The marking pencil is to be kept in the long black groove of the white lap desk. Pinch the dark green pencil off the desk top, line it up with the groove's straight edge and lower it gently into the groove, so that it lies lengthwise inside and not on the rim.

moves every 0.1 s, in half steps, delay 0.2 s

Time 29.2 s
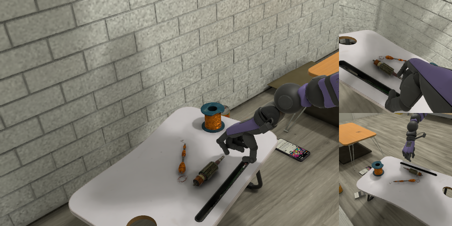C533 R528670444486597480419500559021t517520606i517575605m507537586r491532578l482532570e601575388

done
